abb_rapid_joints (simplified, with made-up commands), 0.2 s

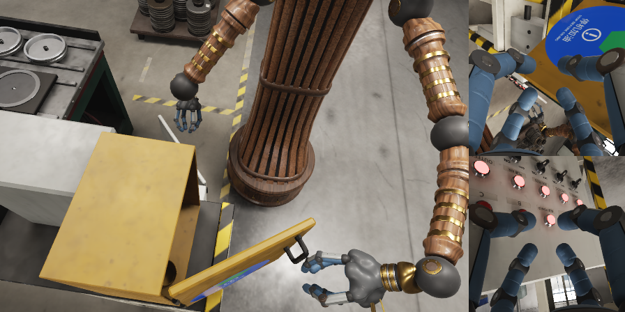R joints 46 48 140 89 146 97 -29, 158 -527 653, 67 5 -74, 60 55 58, 44, tips 0 -32 179, 31 0 178, 0 32 179, -32 0 179. L joints 19 77 -72 46 -69 73 -16, 916 7 1181, 4 -73 -68, 81 -38 45, 44, tips 0 32 179, 32 0 179, 0 -32 179, -32 0 179. Torso joints 477. Camera 1051 -245 2011, -49 0 -87, -14 99 7
T_ROB_R: MoveAbsJ [45.7,47.7,140.1,88.9,145.8,96.8,-28.8], v10, fine, tool0;
T_ROB_R: g_MoveTo 43.9;
T_ROB_R: Set_thumb [0.0,-31.9,178.7];
T_ROB_R: Set_index [31.2,0.0,178.4];
T_ROB_R: Set_middle [0.0,31.6,178.8];
T_ROB_R: Set_ring [-31.7,0.0,178.8];
T_ROB_L: MoveAbsJ [19.3,77.2,-72.0,46.2,-69.0,73.0,-16.3], v10, fine, tool0;
T_ROB_L: g_MoveTo 43.8;
T_ROB_L: Set_thumb [0.0,31.8,178.5];
T_ROB_L: Set_index [31.6,0.0,178.7];
T_ROB_L: Set_middle [0.0,-31.6,178.7];
T_ROB_L: Set_ring [-31.6,0.0,178.7];
Set_torso [476.6];

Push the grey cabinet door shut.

T_ROB_R: MoveAbsJ [45.5,48.5,140.0,88.1,145.5,95.7,-27.8], v80, fine, tool0;
T_ROB_R: g_MoveTo 44.1;
T_ROB_R: Set_thumb [0.0,-31.3,178.8];
T_ROB_R: Set_index [31.4,0.0,178.4];
T_ROB_R: Set_middle [0.0,31.5,178.4];
T_ROB_R: Set_ring [-31.5,0.0,178.4];
T_ROB_L: g_MoveTo 44.1;
T_ROB_L: Set_thumb [0.0,32.4,177.9];
T_ROB_L: Set_index [32.0,0.0,178.8];
T_ROB_L: Set_middle [0.0,-32.0,178.8];
T_ROB_L: Set_ring [-32.0,0.0,178.8];
